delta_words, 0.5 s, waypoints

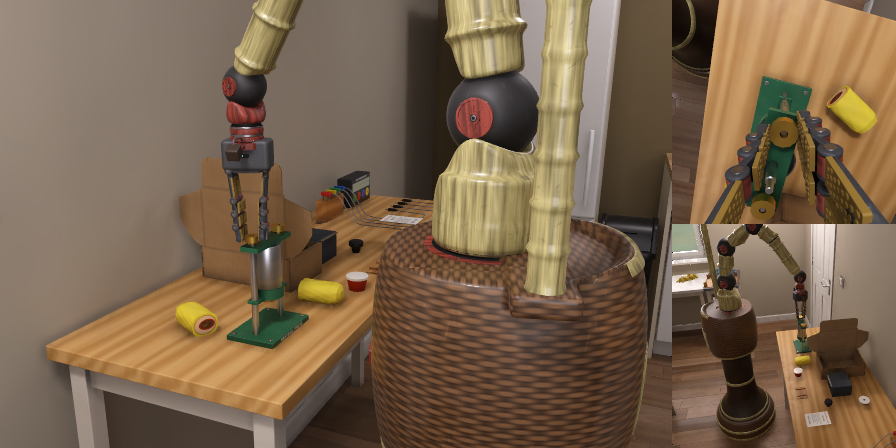R -168 337 1197, 1 100 0, -99 1 13, 27. Base. Camera 1432, 0 26 96, 100 1 0

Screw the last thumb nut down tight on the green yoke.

R left 1 down 2 near 1 cw 68 close 6
